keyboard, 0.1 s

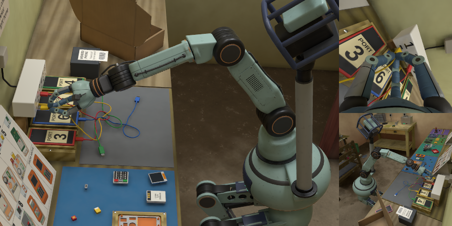R -280 1094 1415, -87 48 -8, -32 -43 84, 2, tips 0 -9 146, 7 4 145, -8 6 147. Base. Camera 1227, 6 61 79, 100 -9 0

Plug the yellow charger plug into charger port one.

> a1 x2
